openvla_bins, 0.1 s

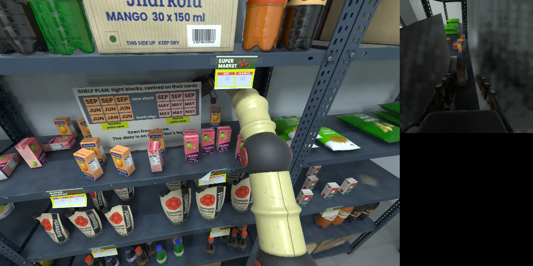R -122 -123 703, -87 47 17, -13 -54 83, 53. Base. Head -10 32. Camera 400, 0 -84 -54

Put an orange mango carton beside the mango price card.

127 129 127 128 128 128 103 128 128 128 128 128
